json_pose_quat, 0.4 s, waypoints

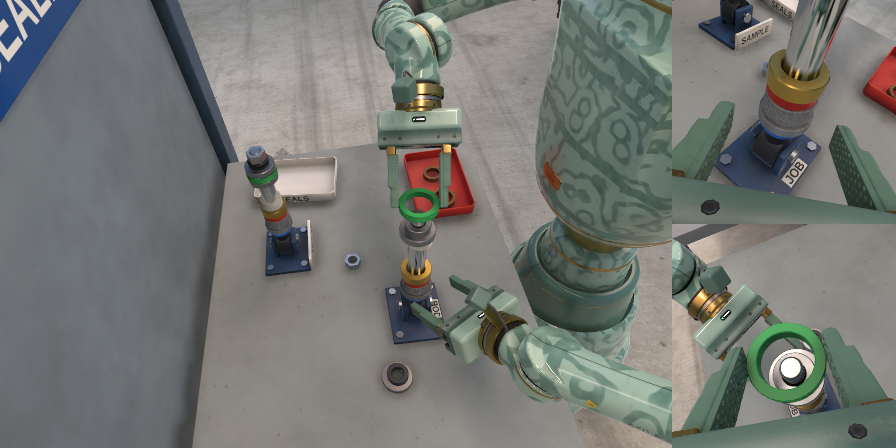R 437 123 1090, 18 73 -67, 97 -24 -1, 56. L 417 179 909, 39 -82 -42, -90 -43 0, 72. Base. Camera 564 537 1562, -1 -65 -76, -98 15 -12
{"right": {"position": [0.437, 0.123, 1.090], "rotation": [0.254, -0.719, -0.562, -0.320], "gripper": 0.056}, "left": {"position": [0.417, 0.179, 0.909], "rotation": [0.285, 0.715, -0.449, 0.455], "gripper": 0.072}, "base": [0.000, 0.000, 0.000]}

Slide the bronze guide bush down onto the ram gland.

{"right": {"position": [0.438, 0.123, 1.090], "gripper": 0.046}, "left": {"position": [0.501, 0.245, 0.808], "rotation": [0.252, 0.743, -0.400, 0.474]}}
